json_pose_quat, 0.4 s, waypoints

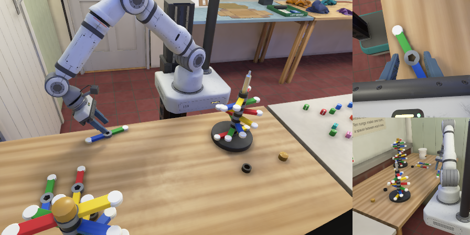R 285 -423 938, 8 54 -84, 99 -14 1, 47. Base. Camera 983 -379 1522, -73 26 -63, 30 95 5
{"arm": {"position": [0.285, -0.423, 0.938], "rotation": [0.183, -0.724, -0.629, -0.216], "gripper": 0.047}, "base": [0.000, 0.000, 0.000]}

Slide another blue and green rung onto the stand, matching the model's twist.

{"arm": {"position": [0.286, -0.416, 0.904], "rotation": [0.182, -0.728, -0.624, -0.217], "gripper": 0.032}}
